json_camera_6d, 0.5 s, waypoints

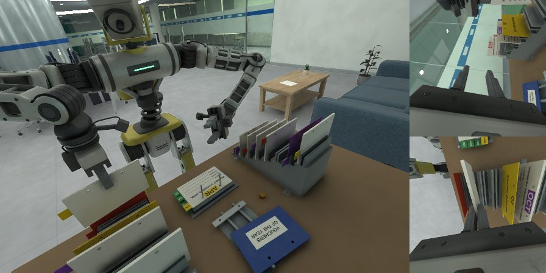R -242 113 451, 10 83 56, 66 36 -66, 4. L 15 -10 544, -34 41 -85, 22 91 35, 39. Base. Camera 544, -11 -84 -54
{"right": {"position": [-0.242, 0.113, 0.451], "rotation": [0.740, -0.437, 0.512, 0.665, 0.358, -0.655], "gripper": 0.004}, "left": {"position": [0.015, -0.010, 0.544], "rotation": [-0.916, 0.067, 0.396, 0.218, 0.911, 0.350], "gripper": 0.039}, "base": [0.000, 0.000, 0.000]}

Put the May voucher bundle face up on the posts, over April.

{"right": {"position": [-0.148, 0.003, 0.458], "rotation": [0.834, -0.405, 0.374, 0.545, 0.706, -0.451], "gripper": 0.000}, "left": {"position": [-0.058, -0.004, 0.581], "rotation": [-0.833, 0.264, 0.486, 0.322, 0.946, 0.038], "gripper": 0.041}, "base": [0.000, 0.000, 0.000]}
